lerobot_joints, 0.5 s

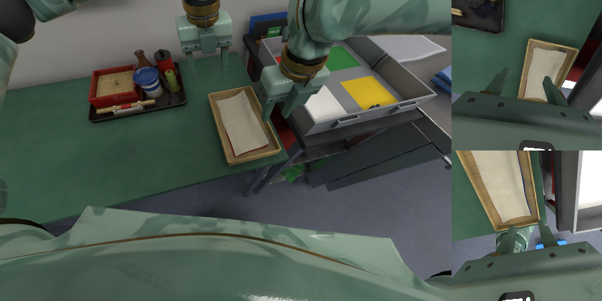R joints 118 31 -97 118 133 -102 96, 428 -92 145, 1 1 -100, 36 -93 -1, 45. L joints 113 23 -92 89 136 -112 121, 541 87 163, 0 -1 -100, 32 -95 1, 70. Torso joints 228. Base. Head 6 64. Camera 176 6 440, 43 4 -90, 10 -100 0
{"right_j1.pos": 117.7, "right_j2.pos": 31.2, "right_j3.pos": -96.9, "right_j4.pos": 117.8, "right_j5.pos": 132.6, "right_j6.pos": -101.5, "right_j7.pos": 95.9, "right_grip.pos": 41, "left_j1.pos": 112.8, "left_j2.pos": 23.2, "left_j3.pos": -91.8, "left_j4.pos": 88.6, "left_j5.pos": 135.6, "left_j6.pos": -112.2, "left_j7.pos": 120.8, "left_grip.pos": 64, "t1.pos": 228.1, "forward.pos": 0.0, "left.pos": 0.0, "turn_left.pos": 0.0, "pan.pos": 5.6, "tilt.pos": 64.2}

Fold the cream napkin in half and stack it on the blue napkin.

{"right_j1.pos": 123.1, "right_j2.pos": 32.4, "right_j3.pos": -96.0, "right_j4.pos": 116.0, "right_j5.pos": 139.8, "right_j6.pos": -104.3, "right_j7.pos": 95.1, "right_grip.pos": 53, "left_j1.pos": 116.3, "left_j2.pos": 43.6, "left_j3.pos": -92.7, "left_j4.pos": 109.9, "left_j5.pos": 139.1, "left_j6.pos": -113.5, "left_j7.pos": 119.9, "left_grip.pos": 73, "t1.pos": 228.1, "forward.pos": 0.1, "left.pos": -0.1, "turn_left.pos": 0.0, "pan.pos": 5.6, "tilt.pos": 64.1}
